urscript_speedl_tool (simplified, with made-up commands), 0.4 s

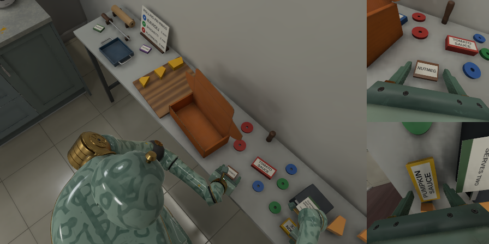R 463 1196 108, 11 98 -14, 79 0 62, 74. L 207 1205 373, 49 62 61, 77 2 -64, 79. Base. Camera 1227, -1 88 47, 100 1 0

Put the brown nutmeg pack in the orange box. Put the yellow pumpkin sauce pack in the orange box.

right: speedl(in_tool([-0.001, 0.000, 0.020, 0.00, 0.00, 0.00]), a=5)
right: rq_move(84)
left: speedl(in_tool([-0.001, 0.000, 0.020, 0.00, 0.00, 0.00]), a=5)
left: rq_move(71)
set_base([0.000, 0.000, 0.000])
